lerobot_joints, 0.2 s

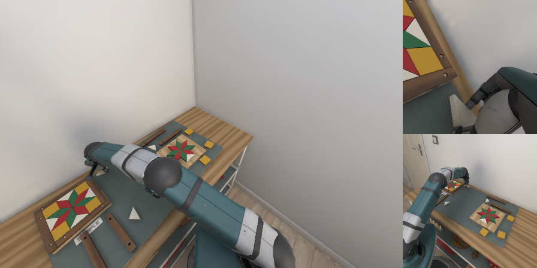R joints -67 57 55 31 -10, 350 703 60, 10 -3 -99, 26 97 0, 18, tips 15 23 124, 15 69 125, 7 43 70. Torso joints 546. Base. Camera 21 177 680, 71 4 -71, 6 -100 0
{"j1.pos": -66.9, "j2.pos": 56.5, "j3.pos": 55.1, "j4.pos": 31.0, "j5.pos": -10.0, "grip.pos": 19, "thumb_x.pos": 15.1, "thumb_y.pos": 22.5, "thumb_z.pos": 124.3, "index_x.pos": 14.7, "index_y.pos": 68.8, "index_z.pos": 125.3, "middle_x.pos": 6.5, "middle_y.pos": 43.3, "middle_z.pos": 70.5, "t1.pos": 545.5, "forward.pos": 0.0, "left.pos": 0.0, "turn_left.pos": 0.0}

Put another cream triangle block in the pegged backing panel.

{"j1.pos": -65.0, "j2.pos": 54.3, "j3.pos": 56.8, "j4.pos": 32.2, "j5.pos": -10.6, "grip.pos": 4, "thumb_x.pos": 15.2, "thumb_y.pos": 25.6, "thumb_z.pos": 123.4, "index_x.pos": 15.0, "index_y.pos": 65.6, "index_z.pos": 124.8, "middle_x.pos": 6.4, "middle_y.pos": 43.2, "middle_z.pos": 71.0, "t1.pos": 545.5, "forward.pos": 0.0, "left.pos": 0.0, "turn_left.pos": 0.0}
